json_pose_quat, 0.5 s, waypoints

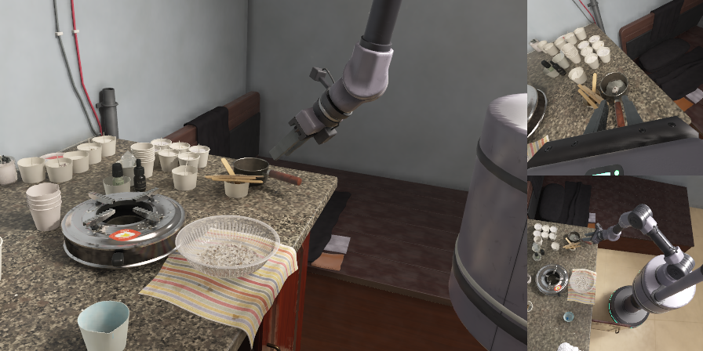R 618 137 99, 61 32 -73, 44 -90 -3, 31. Camera -294 608 470, 83 -39 -39, -41 -91 4
{"arm": {"position": [0.618, 0.137, 0.099], "rotation": [0.097, -0.906, -0.206, -0.358], "gripper": 0.031}}

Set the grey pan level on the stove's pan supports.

{"arm": {"position": [0.599, 0.128, 0.086], "rotation": [0.108, -0.890, -0.201, -0.395]}}
